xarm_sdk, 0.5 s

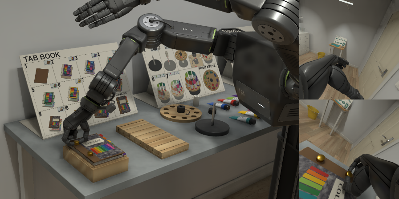R 644 -119 61, -2 1 -100, 98 20 -1, 4, tips 14 27 90, 16 50 91, 5 36 60, -9 34 53, -18 33 48. L 628 47 490, 66 -54 -53, -63 -77 0, 81, tips 13 10 103, 18 -89 104, 3 -90 105, -11 -90 102, -24 -88 86. Base. Camera 791 1031 643, -29 -89 -35, -95 30 4
right.set_servo_cartesian([643.7, -119.3, 61.1, -179.2, -0.5, 101.6])
right.set_gripper_position(42)
right.move_thumb(14.2, 26.9, 90.1)
right.move_index(15.9, 50.5, 91.4)
right.move_middle(5.5, 36.4, 60.1)
right.move_ring(-8.7, 33.7, 53.4)
right.move_little(-17.7, 32.9, 48.4)
left.set_servo_cartesian([627.9, 47.2, 490.0, 179.9, -58.0, -39.3])
left.set_gripper_position(850)
left.move_thumb(12.7, 10.3, 103.3)
left.move_index(17.7, -89.0, 104.3)
left.move_middle(3.3, -89.5, 105.3)
left.move_ring(-10.5, -90.1, 102.1)
left.move_little(-23.6, -87.9, 85.7)
base.move(0.0, 0.0, 0.0)

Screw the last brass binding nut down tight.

right.set_servo_cartesian([641.1, -118.4, 61.3, -179.8, -0.1, 56.1])
right.set_gripper_position(0)
right.move_thumb(15.1, 30.5, 88.5)
right.move_index(16.0, 46.3, 89.4)
right.move_middle(5.5, 36.4, 59.0)
right.move_ring(-8.7, 33.5, 51.0)
right.move_little(-17.0, 32.7, 46.3)
left.set_servo_cartesian([627.5, 47.8, 490.2, 179.9, -58.0, -39.3])
